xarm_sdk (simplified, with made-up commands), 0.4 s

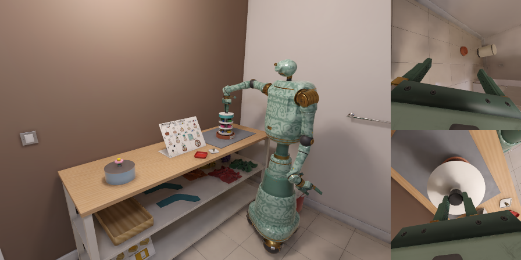R 320 -542 1154, -1 0 -100, -14 99 0, 31. L -77 325 689, -75 26 -60, -18 80 57, 110. Base. Camera 1066 1472 1621, -19 -93 -30, -98 20 0
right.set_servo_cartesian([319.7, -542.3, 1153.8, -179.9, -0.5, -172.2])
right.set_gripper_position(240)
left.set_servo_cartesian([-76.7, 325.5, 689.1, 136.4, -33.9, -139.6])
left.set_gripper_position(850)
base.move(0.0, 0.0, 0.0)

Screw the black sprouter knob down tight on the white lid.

right.set_servo_cartesian([318.3, -540.5, 1154.4, -179.8, -0.2, -198.1])
right.set_gripper_position(9)
left.set_servo_cartesian([-77.0, 325.8, 688.9, 136.5, -34.0, -139.6])
